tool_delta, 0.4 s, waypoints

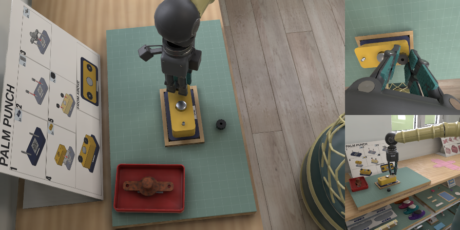R -6 850 517, 1 100 0, 29 0 96, 21. Camera 964, -2 89 45, 100 3 0

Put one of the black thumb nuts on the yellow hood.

R500500502500500500495
